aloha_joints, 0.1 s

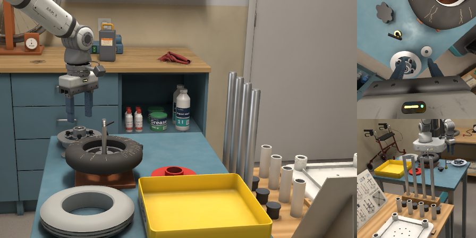R joints -45 36 88 0 55 -91, 484 418 116, 0 1 -100, -70 -72 -1, 59. Torso joints 489. Base. Camera 511 -932 534, 18 94 -30, 98 -18 4
[-0.778, 0.636, 1.539, 0.004, 0.961, -1.595, 0.54, 0.489, 0.000, 0.000, 0.000]

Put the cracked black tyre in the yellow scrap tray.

[-0.696, 0.541, 1.685, 0.002, 0.916, -1.677, 0.54, 0.489, 0.000, 0.000, 0.000]
